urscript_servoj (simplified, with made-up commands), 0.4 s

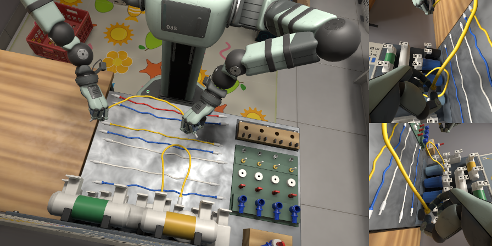R joints 151 55 0 142 -4 30 -107, 441 -223 158, 45 -17 -88, 59 79 15, 2, tips 13 29 89, 16 48 92, 6 38 53, -8 36 47. L joints 131 31 48 143 38 43 -54, 440 91 185, 44 17 -88, -59 80 -14, 3, tips 14 -28 90, 15 -49 91, 6 -38 53, -8 -36 47. Torso joints 724. Base. Camera 755 37 956, -41 3 -91, -16 98 10
right: servoj([2.6389, 0.9563, -0.0075, 2.4829, -0.0663, 0.5180, -1.8683])
right: rq_move(249)
right: set_thumb([0.013, 0.029, 0.089])
right: set_index([0.016, 0.048, 0.092])
right: set_middle([0.006, 0.038, 0.053])
right: set_ring([-0.008, 0.036, 0.047])
left: servoj([2.2813, 0.5448, 0.8459, 2.5020, 0.6684, 0.7506, -0.9498])
left: rq_move(247)
left: set_thumb([0.014, -0.028, 0.090])
left: set_index([0.015, -0.049, 0.091])
left: set_middle([0.006, -0.038, 0.053])
left: set_ring([-0.008, -0.036, 0.047])
set_torso([0.724])
set_base([0.000, 0.000, 0.0000])

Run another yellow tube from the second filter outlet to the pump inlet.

right: servoj([2.5159, 0.9400, 0.0931, 2.2296, -0.1723, 0.0852, -2.0193])
right: rq_move(255)
right: set_thumb([0.016, 0.038, 0.085])
right: set_index([0.018, 0.038, 0.085])
right: set_middle([0.006, 0.038, 0.052])
left: servoj([2.1830, 0.6525, 0.9156, 2.2713, 0.3531, 0.4286, -1.5027])
left: rq_move(255)
left: set_thumb([0.016, -0.041, 0.083])
left: set_index([0.018, -0.037, 0.084])
